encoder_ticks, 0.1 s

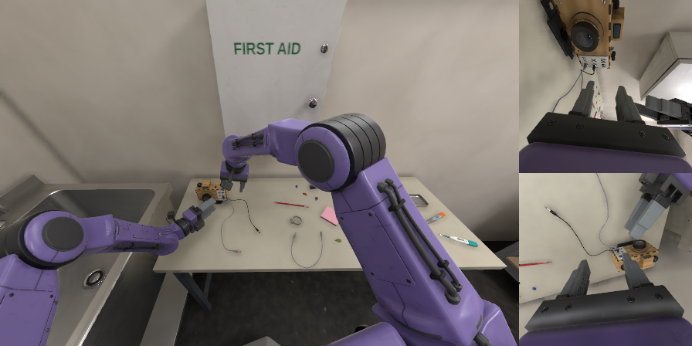R joints 134 -11 14 75 16 -50 44, 622 -56 197, 22 14 -97, 23 95 19, 60. L joints 104 8 15 85 -79 69 -109, 634 40 104, 62 -77 -11, -5 -19 98, 40. Torso joints 761. Base. Head -16 41. Camera 131 -24 686, 73 -21 -65, -28 -96 0
3571,1919,2205,2903,2226,1477,2544,60,3234,2134,2218,3010,1144,2837,802,40,761,0,0,2048,1862,2512

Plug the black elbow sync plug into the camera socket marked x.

3573,1922,2205,2906,2226,1475,2543,60,3296,2166,2195,3072,1112,2850,813,52,761,0,0,2048,1862,2512
